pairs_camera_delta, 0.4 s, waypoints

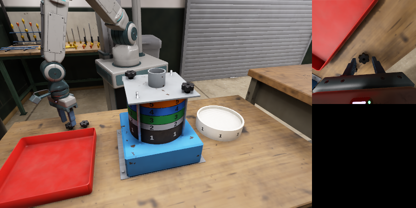R -374 73 715, -1 86 50, -88 -25 40, 48. Base. Camera 461, 1 -87 -50

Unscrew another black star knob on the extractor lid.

position x=+60 y=-113 z=-94 rotation rx=-0.5 ry=+23.1 rz=+13.2 | base forward=+0 left=+0 turn_left=+0.0
